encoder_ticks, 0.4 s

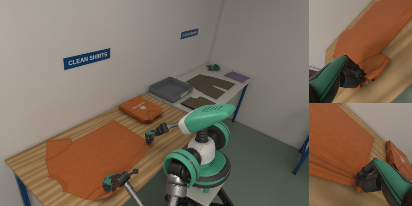R joints 76 44 -77 123 -144 86 -104, 490 -75 829, 0 0 -100, 100 0 0, 0, tips 15 39 125, 23 51 126, 5 52 126, -13 47 121, -28 49 109. L joints -12 31 47 135 59 -91 -12, 362 406 856, 1 1 -100, -99 17 0, 0, tips 15 -40 125, 23 -51 126, 4 -51 126, -12 -47 122, -28 -49 109. Torso joints 182. Base. Camera -260 989 1964, 49 -70 -51, -77 -63 11
2918,2544,1171,3444,415,3027,862,0,15,39,125,23,51,126,5,52,126,-13,47,121,-28,49,109,1911,2404,2578,3587,2724,1016,1911,0,15,-40,125,23,-51,126,4,-51,126,-12,-47,122,-28,-49,109,182,0,0,2048

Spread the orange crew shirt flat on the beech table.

2936,2538,1185,3431,438,3034,846,0,19,72,109,19,33,118,5,42,121,-13,46,121,-28,49,109,2005,2508,2546,3554,2749,967,2003,0,20,-75,108,18,-31,117,5,-42,120,-12,-48,122,-28,-49,109,182,0,0,2048
